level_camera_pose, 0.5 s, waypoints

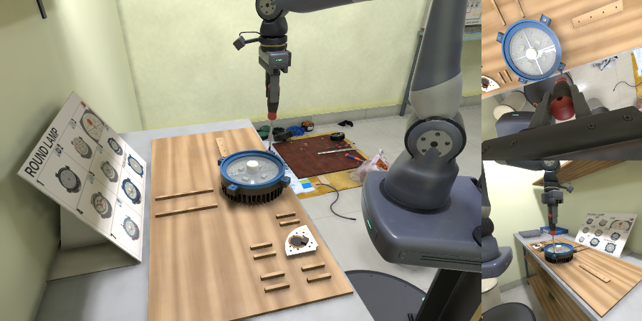R 77 297 815, 1 100 0, -19 0 98, 31. Camera 545, -1 52 85, 100 2 0
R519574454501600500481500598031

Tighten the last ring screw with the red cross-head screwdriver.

R519574454500600500406500534022
